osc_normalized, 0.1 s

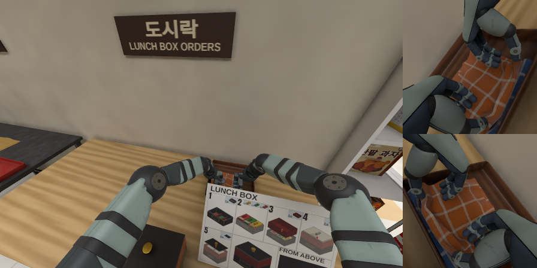R 603 -144 60, -37 17 -91, 92 16 -35, 26, tips 13 20 104, 18 58 105, 4 59 105, -10 59 102. L 618 -49 60, -22 -6 -97, -87 46 17, 26, tips 13 -20 104, 18 -59 105, 3 -58 105, -11 -59 102. Base. Camera 146 5 697, 83 6 -56, 7 -100 0

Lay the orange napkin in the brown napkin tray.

[0.000, -0.011, 0.063, 0.000, 0.000, 0.000, 0.34, 0.000, 0.000, 0.000, 0.000, 0.000, 0.000, 0.000, 0.000, 0.000, 0.000, 0.000, 0.000, 0.001, 0.007, 0.056, 0.001, -0.007, -0.007, 0.35, 0.000, 0.000, 0.000, 0.000, 0.000, 0.000, 0.000, 0.000, 0.000, 0.000, 0.000, 0.000, 0.000, 0.000, 0.000]
